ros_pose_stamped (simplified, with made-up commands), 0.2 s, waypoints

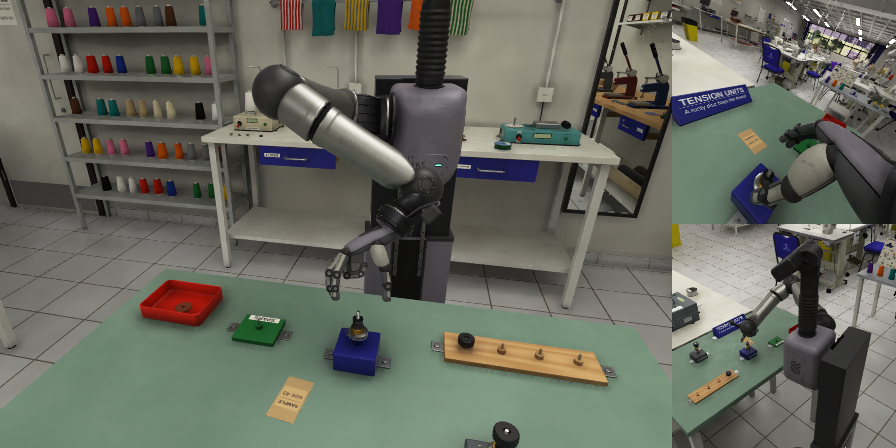R 485 -151 131, 49 -1 -87, 4 -100 3, 68, tips 13 -2 104, 19 77 106, 5 80 105, -8 34 55. Base. Camera 1029 -161 501, -91 -5 -42, -5 100 0
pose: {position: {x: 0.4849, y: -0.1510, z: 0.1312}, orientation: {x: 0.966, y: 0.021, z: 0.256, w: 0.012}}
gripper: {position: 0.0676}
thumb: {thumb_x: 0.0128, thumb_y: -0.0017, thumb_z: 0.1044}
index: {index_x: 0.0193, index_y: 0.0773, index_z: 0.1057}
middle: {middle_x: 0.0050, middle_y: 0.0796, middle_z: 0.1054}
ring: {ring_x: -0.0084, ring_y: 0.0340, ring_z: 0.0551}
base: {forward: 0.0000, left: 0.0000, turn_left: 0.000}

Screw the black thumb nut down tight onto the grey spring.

pose: {position: {x: 0.4831, y: -0.1336, z: 0.1348}, orientation: {x: 0.965, y: 0.106, z: 0.238, w: 0.011}}
gripper: {position: 0.0475}
thumb: {thumb_x: 0.0128, thumb_y: 0.0106, thumb_z: 0.1044}
index: {index_x: 0.0203, index_y: 0.0677, index_z: 0.1052}
middle: {middle_x: 0.0050, middle_y: 0.0677, middle_z: 0.1054}
ring: {ring_x: -0.0086, ring_y: 0.0340, ring_z: 0.0549}
base: {forward: 0.0000, left: -0.0001, turn_left: 0.000}
